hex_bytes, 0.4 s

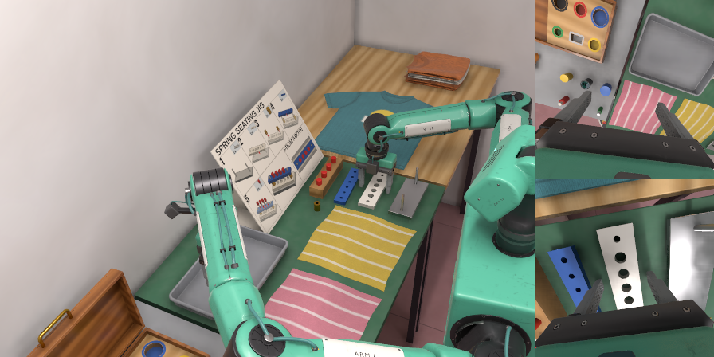R 255 1179 1431, 1 100 0, 89 -1 -45, 74. L -158 941 908, 0 100 0, 34 0 94, 110. Base. Camera 1200, -4 62 78, 100 6 0

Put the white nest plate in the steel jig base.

7FE7F984480080080053C800800800800800800000800800800
